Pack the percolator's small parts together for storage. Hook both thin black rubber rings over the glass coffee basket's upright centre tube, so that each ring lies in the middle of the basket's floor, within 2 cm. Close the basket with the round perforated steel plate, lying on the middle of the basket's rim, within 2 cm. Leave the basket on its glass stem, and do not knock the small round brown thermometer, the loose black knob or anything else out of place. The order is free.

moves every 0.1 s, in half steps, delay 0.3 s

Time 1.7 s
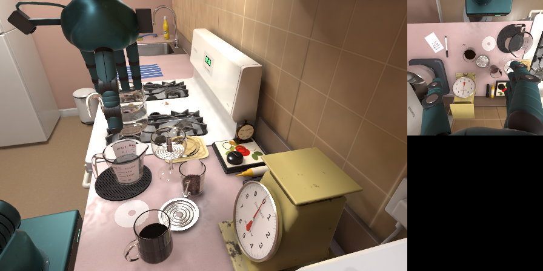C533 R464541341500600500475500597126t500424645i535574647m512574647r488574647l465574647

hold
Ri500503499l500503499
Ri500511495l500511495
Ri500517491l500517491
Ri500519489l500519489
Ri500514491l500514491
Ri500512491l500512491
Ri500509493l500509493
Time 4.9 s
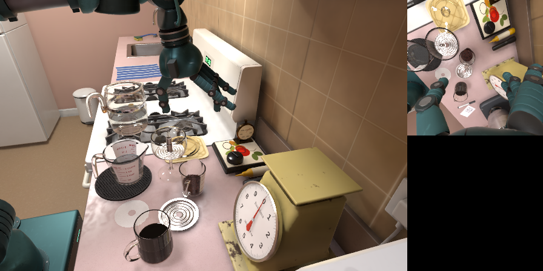C533 R492564383518598507596484479109t500435644i535600632m512563647r488563647l465600632

R540550580519550488500
R554548584518536486500
R560550586516526482500
R562556583512522479500
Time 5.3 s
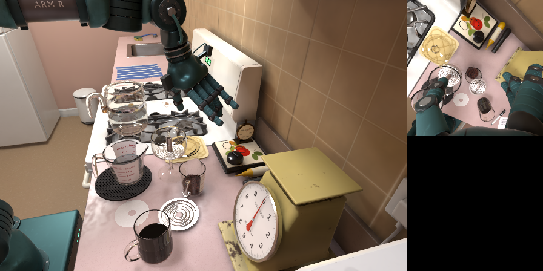C533 R495572394526596511577487437109t500435644i535600632m512563647r488563647l465600632

R563570571506516479500
R563584557500512478500
R559594536492506477500
R554600524486502477500
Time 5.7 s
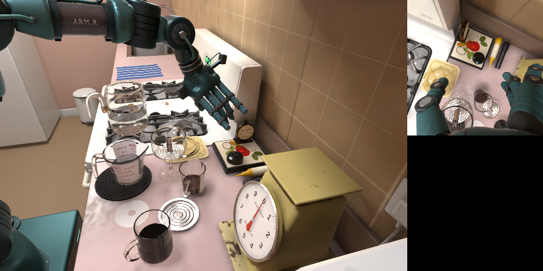C533 R508585413540590514558486420109t500435644i535600632m512563647r488563647l465600632

R547592515484500478500
R537578510486500482500
R525556507489500489500
R516534504495500493500
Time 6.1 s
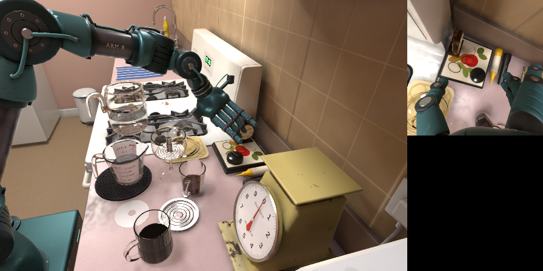C533 R520603420554584507552474419109t500435644i535600632m512563647r488563647l465600632

hold
R502504500498500498500
hold
hold
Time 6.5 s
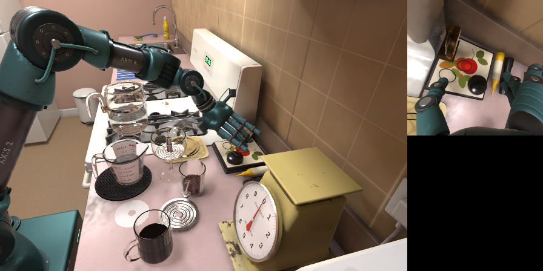C533 R525613421559581502550465421109t500435644i535600632m512563647r488563647l465600632

R508510501
R514522503
R518530504
R514526501
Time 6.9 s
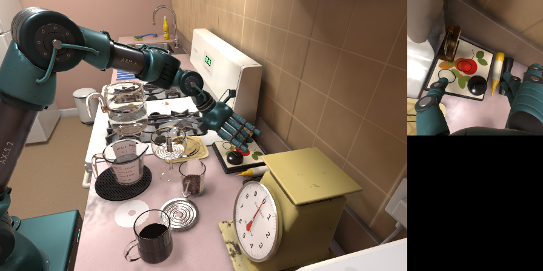C533 R525614421560580502550464421109t500435644i535600632m512563647r488563647l465600632

R510524497
R507516491
R506508479498500500500
R505502466496500500500
